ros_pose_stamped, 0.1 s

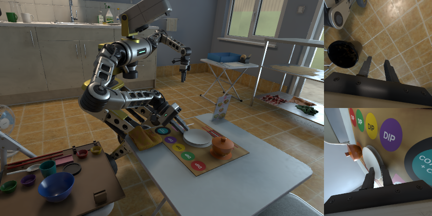R 448 -251 558, 81 -12 -57, -56 9 -82, 20. L 265 399 597, 0 0 -100, 0 100 0, 36. Base. Camera 605 -1009 1012, -31 86 -41, 93 35 4
right_pose: {position: {x: 0.4479, y: -0.2506, z: 0.5577}, orientation: {x: -0.578, y: 0.672, z: -0.350, w: 0.303}}
right_gripper: {position: 0.0204}
left_pose: {position: {x: 0.2649, y: 0.3995, z: 0.5973}, orientation: {x: 0.001, y: 1.000, z: 0.000, w: 0.001}}
left_gripper: {position: 0.0360}
base: {forward: 0.0000, left: 0.0000, turn_left: 0.000}

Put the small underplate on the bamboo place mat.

right_pose: {position: {x: 0.4415, y: -0.2504, z: 0.5617}, orientation: {x: -0.578, y: 0.673, z: -0.350, w: 0.302}}
right_gripper: {position: 0.0206}
left_pose: {position: {x: 0.2650, y: 0.3994, z: 0.5974}, orientation: {x: 0.001, y: 1.000, z: 0.000, w: 0.001}}
base: {forward: -0.0001, left: 0.0000, turn_left: 0.000}
